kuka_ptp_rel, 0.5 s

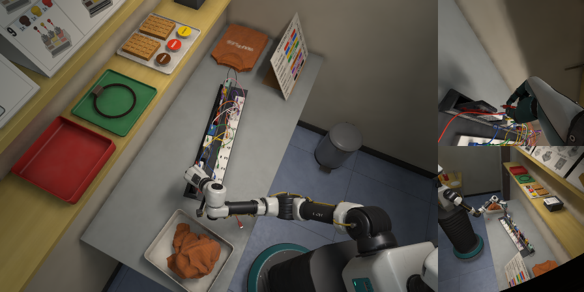R joints 22 26 84 -23 -77 24, 494 -547 199, -14 -51 -85, 80 -57 21, 0, tips 11 37 124, 16 54 126, 7 44 67, -10 41 60, -22 41 54. Torso joints 440. Base. Camera 492 -98 1352, -10 -44 -89, -98 18 2

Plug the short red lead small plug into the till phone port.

PTP_REL {A1 0.36, A2 0.49, A3 0.94, A4 3.48, A5 -1.06, A6 0.61}
